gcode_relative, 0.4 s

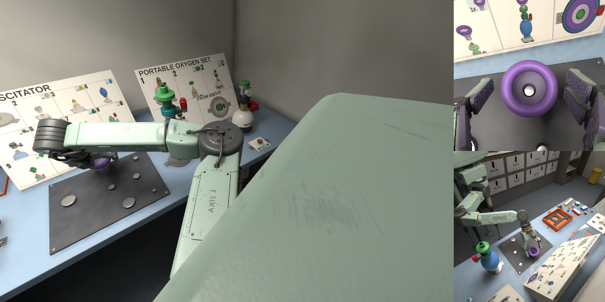R 827 -195 61, 52 -29 -80, -48 -87 0, 95. Base. Camera 204 -69 515, 43 -61 -67, -82 -57 0

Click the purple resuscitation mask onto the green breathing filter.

G91 G1 X0.1 Y0.0 Z-2.1 A0.0 B0.0 C0.0 S65.8
